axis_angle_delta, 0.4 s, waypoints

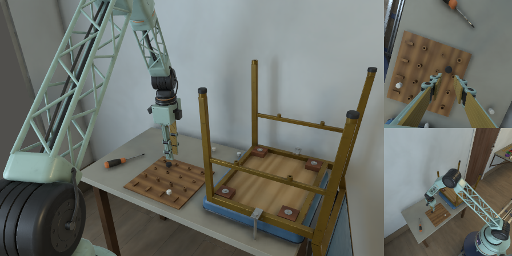R 753 -361 93, -1 -1 -100, 81 -59 0, 38. Base. Camera -447 -189 803, 87 -20 -44, -25 -97 -6

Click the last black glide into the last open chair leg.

position: 1.2 1.9 -1.5; rotation: 0.17 -0.22 0.96 3.4
base: 0.0 0.0 0.0
